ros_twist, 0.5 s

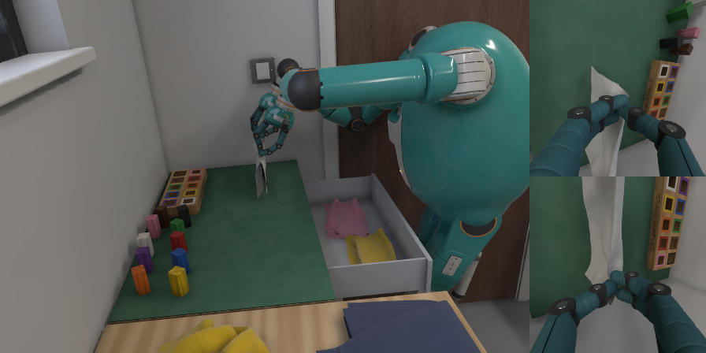R 573 -100 954, 47 14 -87, 83 28 49, 0, tips 0 -9 143, 12 -1 146, -12 5 143. L 522 58 955, 47 15 -87, 82 28 50, 0, tips 0 8 143, 12 5 145, -12 -5 145. Base. Camera 225 1232 1415, 23 -88 -41, -97 -21 -10

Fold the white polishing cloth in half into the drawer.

right_twist: {linear: {x: 0.000, y: 0.000, z: 0.000}, angular: {x: 0.00, y: -0.01, z: 0.00}}
right_gripper: {position: 0.000}
right_thumb: {thumb_x: 0.000, thumb_y: 0.000, thumb_z: 0.000}
right_index: {index_x: 0.000, index_y: 0.000, index_z: 0.000}
right_middle: {middle_x: 0.000, middle_y: 0.000, middle_z: 0.000}
left_twist: {linear: {x: 0.000, y: 0.000, z: 0.000}, angular: {x: 0.00, y: 0.00, z: 0.00}}
left_gripper: {position: 0.000}
left_thumb: {thumb_x: 0.000, thumb_y: 0.000, thumb_z: 0.000}
left_index: {index_x: 0.000, index_y: 0.000, index_z: 0.000}
left_middle: {middle_x: 0.000, middle_y: 0.000, middle_z: 0.000}
cmd_vel: {linear: {x: -0.031, y: 0.033}, angular: {z: -0.008}}
